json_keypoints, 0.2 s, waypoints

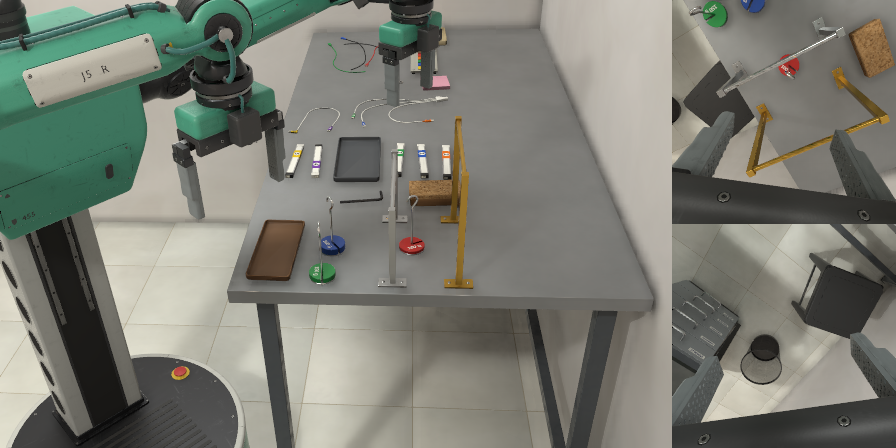R 575 63 1181, 0 0 -100, 0 100 0, 110. L 460 495 1138, 0 0 -100, -11 99 0, 83. Camera 1233 -336 1631, -63 53 -56, 67 74 -5
{"right": {"points": [575.1, 63.4, 1300.8, 574.8, -1.8, 1180.9, 574.9, 128.2, 1180.7]}, "left": {"points": [460.1, 495.7, 1257.8, 454.3, 546.7, 1137.7, 465.6, 444.2, 1137.9]}}

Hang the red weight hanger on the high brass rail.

{"right": {"points": [575.1, 63.8, 1300.5, 574.9, -1.4, 1180.6, 575.0, 128.6, 1180.5]}, "left": {"points": [461.5, 502.2, 1225.4, 447.7, 540.4, 1105.6, 474.8, 465.0, 1105.2]}}
